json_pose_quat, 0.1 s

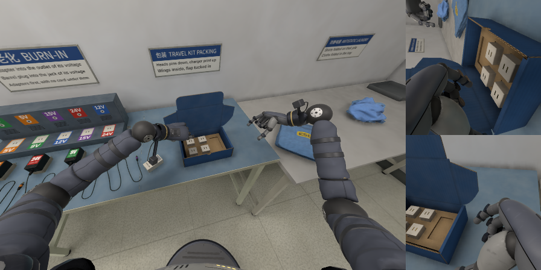R 573 -218 168, -19 64 -74, 96 29 0, 50, tips 15 2 125, 15 92 126, 7 43 74, -10 41 66, -21 39 60. L 572 110 118, 66 5 -75, -8 100 -1, 57, tips 15 2 124, 15 -96 126, 6 -44 74, -10 -40 66, -21 -39 60. Head 1 46. Camera 131 2 588, 70 2 -72, 3 -100 0
{"right": {"position": [0.573, -0.218, 0.168], "rotation": [0.288, -0.557, -0.749, -0.213], "gripper": 0.050, "thumb": [0.015, 0.002, 0.125], "index": [0.015, 0.092, 0.126], "middle": [0.007, 0.043, 0.074], "ring": [-0.010, 0.041, 0.066], "little": [-0.021, 0.039, 0.060]}, "left": {"position": [0.572, 0.110, 0.118], "rotation": [0.353, -0.041, 0.935, 0.010], "gripper": 0.057, "thumb": [0.015, 0.002, 0.124], "index": [0.015, -0.096, 0.126], "middle": [0.006, -0.044, 0.074], "ring": [-0.010, -0.040, 0.066], "little": [-0.021, -0.039, 0.060]}, "head": [0.025, 0.801]}

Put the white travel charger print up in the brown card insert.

{"right": {"index": [0.015, 0.092, 0.125], "little": [-0.021, 0.039, 0.059]}, "left": {"position": [0.553, 0.140, 0.115], "rotation": [0.332, 0.033, 0.942, -0.027], "gripper": 0.058, "thumb": [0.015, 0.003, 0.124]}}
